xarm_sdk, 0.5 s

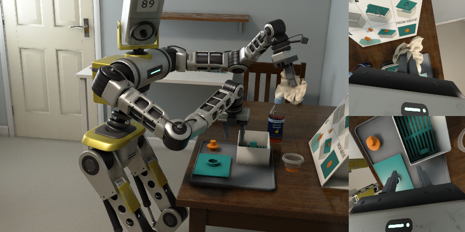R 407 87 125, -1 29 -96, 99 13 3, 50. L 593 171 340, 43 -8 -90, -17 -99 1, 3. Base. Camera 886 -1437 736, -41 85 -32, 90 44 1
right.set_servo_cartesian([407.3, 86.6, 125.2, 178.4, -16.8, 97.8])
right.set_gripper_position(384)
left.set_servo_cartesian([593.5, 171.0, 339.7, 179.5, -26.2, -9.3])
left.set_gripper_position(26)
base.move(0.0, 0.0, 0.0)

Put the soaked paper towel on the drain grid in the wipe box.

right.set_servo_cartesian([344.2, 30.8, 110.5, 179.3, -32.9, 85.6])
left.set_servo_cartesian([522.6, 192.4, 243.8, 179.3, -19.8, 4.6])
left.set_gripper_position(44)
base.move(-0.2, 0.1, 0.0)
